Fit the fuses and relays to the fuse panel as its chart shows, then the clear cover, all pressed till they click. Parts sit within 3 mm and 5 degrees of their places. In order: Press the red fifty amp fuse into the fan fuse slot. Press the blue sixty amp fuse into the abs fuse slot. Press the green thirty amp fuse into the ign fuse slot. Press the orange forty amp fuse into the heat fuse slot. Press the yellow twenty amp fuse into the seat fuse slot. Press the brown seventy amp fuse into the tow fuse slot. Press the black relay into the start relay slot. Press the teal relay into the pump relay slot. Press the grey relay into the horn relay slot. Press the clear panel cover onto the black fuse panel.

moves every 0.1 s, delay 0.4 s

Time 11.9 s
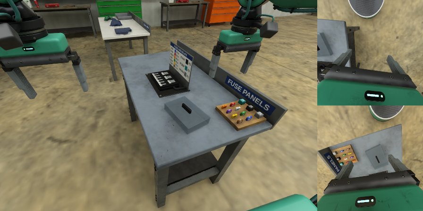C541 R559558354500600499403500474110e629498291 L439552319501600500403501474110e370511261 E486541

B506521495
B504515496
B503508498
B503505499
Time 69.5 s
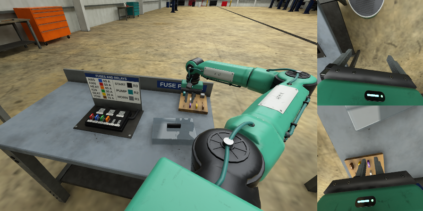C537 R547622417500600500402500519025e607557345 L391553248500600500448500414110e380512157 E442537

hold
hold
hold
hold
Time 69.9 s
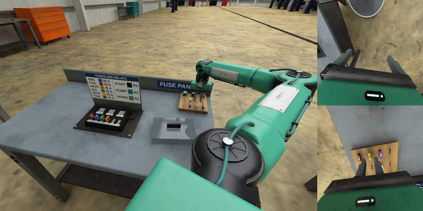C537 R560627424500600500402500519025e607557345 L391553248500600500448500414110e380512157 E442537

hold
hold
R499499498
hold
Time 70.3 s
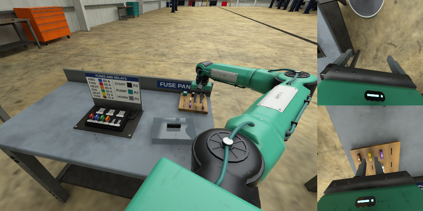C537 R560629425500600500402500519025e607557345 L391553248500600500448500414110e380512157 E442537

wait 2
R501509499
R502518498
R501521498
R500516498
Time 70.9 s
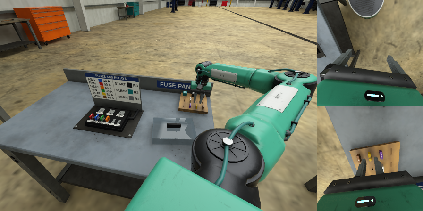C537 R560629425500600500402500519025e607557345 L391553248500600500448500414110e380512157 E442537

R500508499
hold
hold
R500499498500500500476
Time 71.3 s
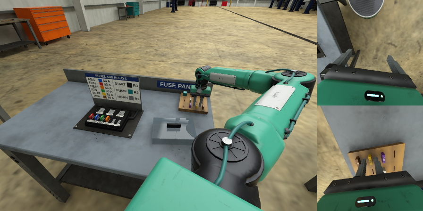C537 R560635424500600500402500519025e606557346 L391553248500600500448500414110e380512157 E442537

R500499499
hold
hold
hold
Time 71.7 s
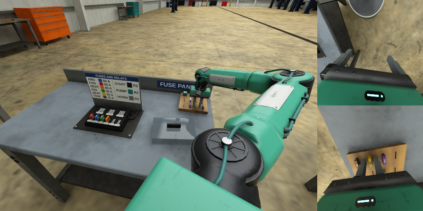C537 R560637425500600500402500519021e606557346 L391553248500600500448500414110e380512157 E442537

hold
R501485498
R498470497e504500495
R488460491e504500495
R476459485e501501499
R464467478e499499501
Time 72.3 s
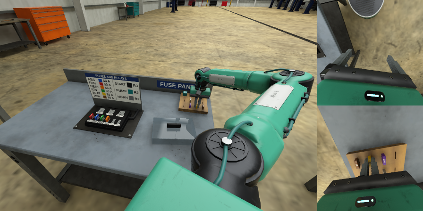C537 R560637425500600500402500519008e606557347 L391553248500600500448500414110e380512157 E442537

R456479474e496500505
R452490471e493503509
R451495471
R451498470
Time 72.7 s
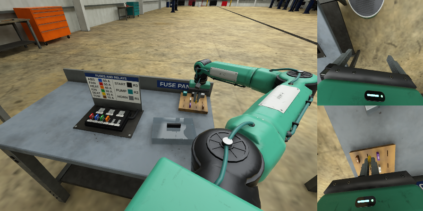C537 R555624422500600500402500519008e607557344 L391553248500600500448500414110e380512157 E442537

R451499470
R450499470
R450499471e479506521
R449499472
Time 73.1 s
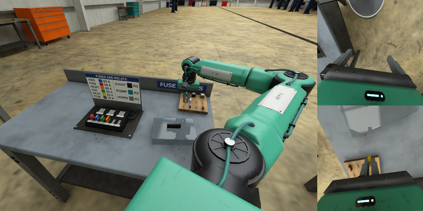C537 R536619410501600500402501519008e605558347 L391554248500600500448500414110e380512157 E442537

R448498475
R447498478
R447499481
R446499485
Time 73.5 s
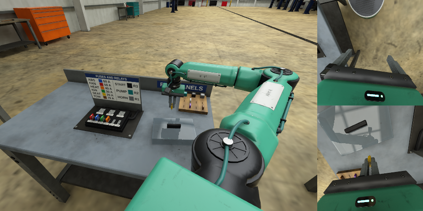C537 R519619400501600500402501519008e598559355 L391554248500600500448500414110e380512157 E442537

R444499489
R444499493
R443498496
R443498499e445505519
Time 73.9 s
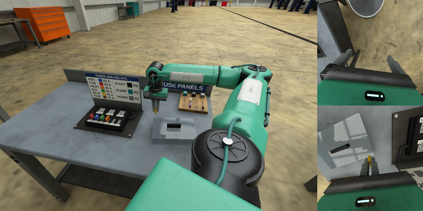C537 R497618390501600500402501519008e584560365 L391553248500600500448500414110e380512157 E442537

R443499500e442502516
R443502501
R447505501
R457510500
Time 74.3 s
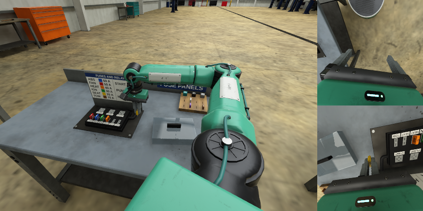C537 R471618386501600500402501519008e563563375 L391553248500600500448500414110e381512157 E442537

R470514499
R485515500
R496514500
R501511499
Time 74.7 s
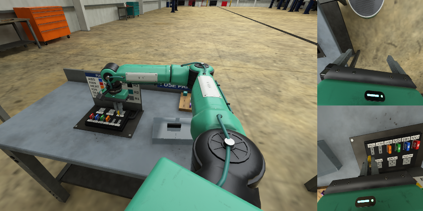C537 R450619386501600500402501519008e540564380 L392553248500600500448500414110e381512157 E442537

R501508499
hold
hold
hold
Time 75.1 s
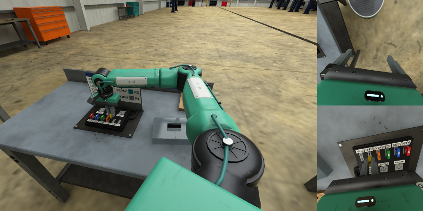C537 R439625386501600500402501519008e532567381 L392553248500600500448500414110e381512157 E442537

hold
hold
hold
R501499499
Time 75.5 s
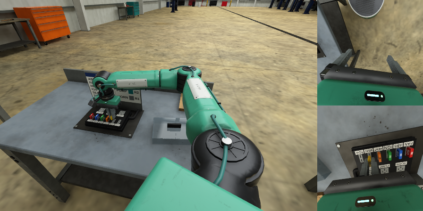C537 R439628386500600500402500519008e532568381 L392553248500600500448500414110e381512157 E442537

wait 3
R501502498
R502505498
R501508499
R501509499
R501510499
R501511499
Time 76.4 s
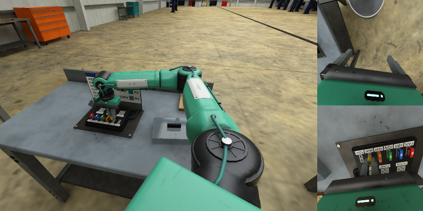C537 R439629386500600500402500519008e532568381 L392553248500600500448500414110e381512157 E442537

R501513499
R501515499
hold
R502513499
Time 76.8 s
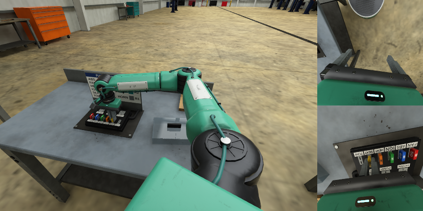C537 R439633387500600500402500519008e533569381 L392553248500600501448500414110e381512157 E442537

hold
hold
R502506499
R502500499500500499511
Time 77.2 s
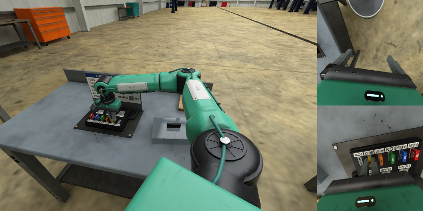C537 R439634387500600500402500519008e532570381 L391553248500600501448501414110e380512158 E442537

R502499499
R501499499500500500500
hold
hold
hold
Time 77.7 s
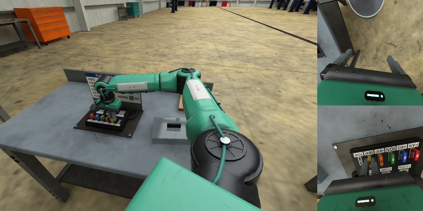C537 R439633387500600500402500519008e532570381 L391553248500600500448500414110e381512157 E442537

R501496499
R502486499
R505474499
R521471500
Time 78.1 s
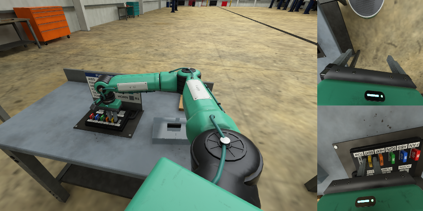C537 R439633386501600500402501519019e532570380 L392553248500600500448500414110e381512157 E442537

R538475501
R551484504
R554491504
R555497504
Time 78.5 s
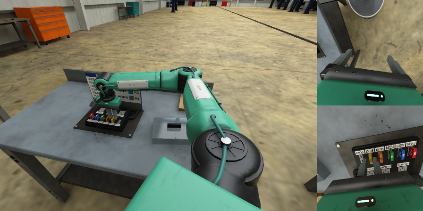C537 R440628387500600500402500519019e534568380 L392553248500600500448500414110e381512157 E442537

R554499503
R555499504
R555499504
R555499505
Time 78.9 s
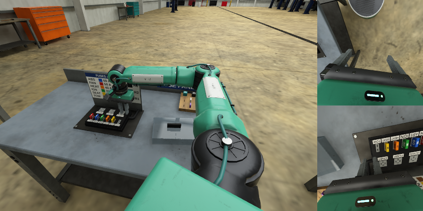C537 R459621389500600500402500519019e552565379 L392553248500600500448500414110e381512157 E442537

R555499506500500500503
R553499508
R554499510e537495475
R554499512e532497475
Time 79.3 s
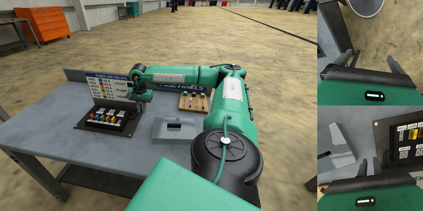C537 R478621391500600500402500519019e573562372 L392553248500600500448500414110e381512157 E442537

R552499514500500500503e529496475
R552499516e526495476
R552499518e523496477
R551499520e519498480
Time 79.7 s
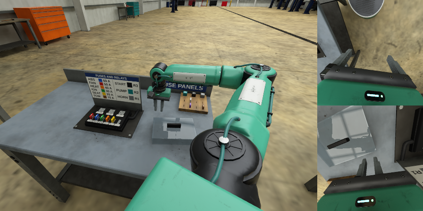C537 R501621394500600500402500519022e591559361 L391553248500600500448500414110e381512157 E442537

R551499521
R551499521
R551499521
R551499521
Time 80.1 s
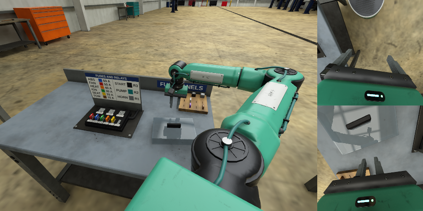C537 R525621402500600500402500519025e602557350 L391553248500600500448500414110e380512157 E442537

R549501521e506501492
R549505521e504504495
R546509519
R531514513
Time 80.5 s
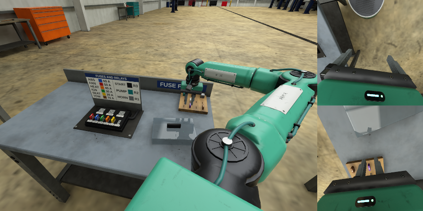C537 R546621412500600499402500519025e609556343 L391554248500600500448500414110e380512157 E442537

R516517505
R505511501
hold
R500499499
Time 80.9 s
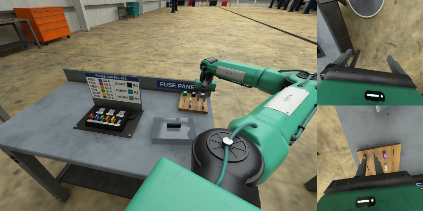C537 R566623421499600500402500519025e611556340 L391553248500600501448500414110e380512157 E442537

hold
R501500499
R501506498
R500513498
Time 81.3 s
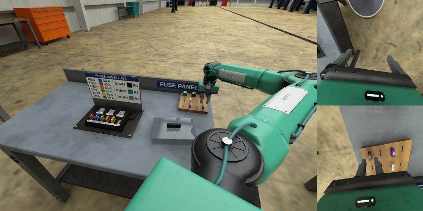C537 R570628423500600500402500519025e611556340 L391553248500600500448500414110e380512157 E442537

R500515498
R500514499
R500511499
R500508499
R501504499
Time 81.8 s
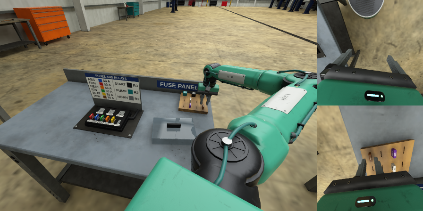C537 R570630423500600500402500519025e610556341 L391553248500600500448500414110e380512157 E442537

hold
hold
R500499498500500500476
hold
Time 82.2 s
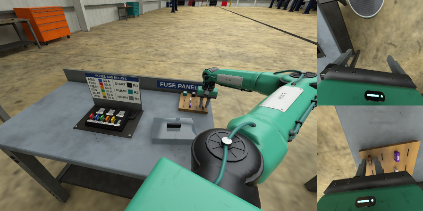C537 R570636423500600500402500519025e610556342 L391553248500600500448500414110e380512157 E442537

hold
hold
hold
hold
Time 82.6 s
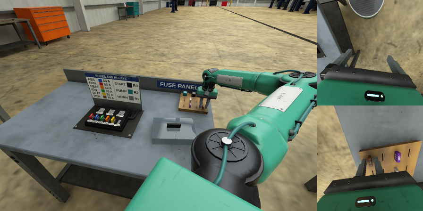C537 R570637423500600500402500519018e610556342 L391553248500600500448500414110e380512157 E442537

R500485499e502501497
R498470498e503501496
R488460493e503500496
R476459487
R462467482
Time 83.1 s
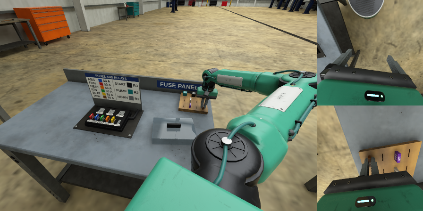C537 R570637423500600500402500519008e610556342 L391553248500600500448500414110e380512157 E442537

R454479479
R449490477
R448495476e490502513
R449498476e488507516
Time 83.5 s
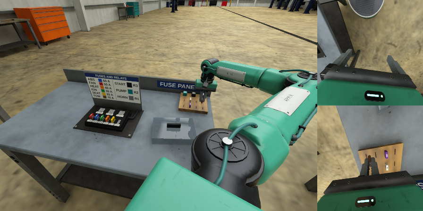C537 R563621420500600500402500519008e611556340 L391553248500600500448500414110e380512157 E442537

R449499476
R447498476
R448500476
R446498478
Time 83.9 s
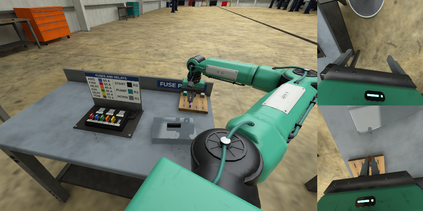C537 R543617410501600500402501519008e609554343 L391553248500600500448500414110e380512157 E442537

R447499479
R447499482
R445499483
R444498485
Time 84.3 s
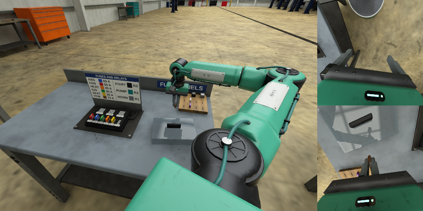C537 R521618401500600500402500519008e602557351 L391554248500600500448500414110e380512157 E442537

R444498487
R445498489
R445499491
R445499492
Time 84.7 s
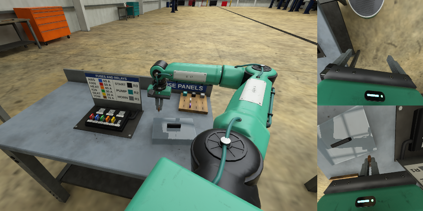C537 R498619393500600500402500519008e589559362 L391553248500600500448500414110e380512157 E442537

R444500492
R445502492e446505516
R448505492e449503512
R458509493
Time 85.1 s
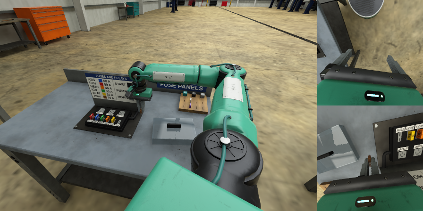C537 R478619390500600500402500519008e570563373 L391553248500600500448500414110e381512157 E442537

R470514495
R486516497
R496514498
R501511499
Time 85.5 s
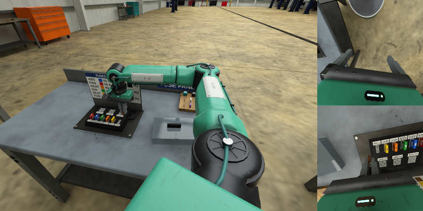C537 R455620387501600500402501519008e549565379 L392553248500600500448500414110e381512157 E442537

R501507499
R501503499
R500500499
hold
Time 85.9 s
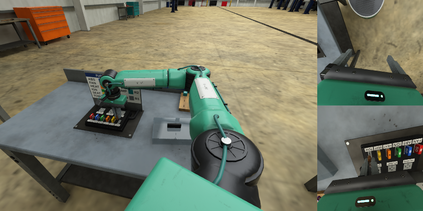C537 R447627385500600500402500519008e541567380 L392553248500600500448500414110e381512157 E442537

hold
R500501499
R500505499
R500508499
R500509499
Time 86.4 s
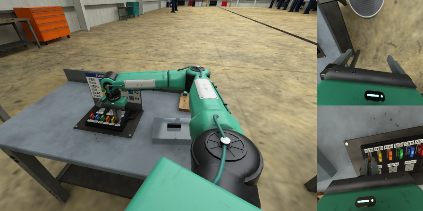C537 R447629385500600500402500519008e541568380 L392553248500600500448500414110e381512157 E442537

R501510499
R501511499
R501513499
R501515499
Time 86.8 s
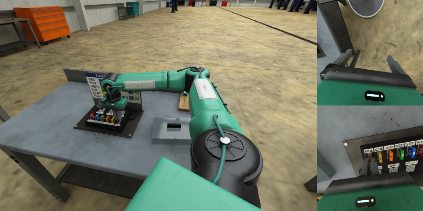C537 R447631385500600500402500519008e540569380 L392553248500600500448500414110e381512157 E442537

R501513499
hold
hold
R501506499
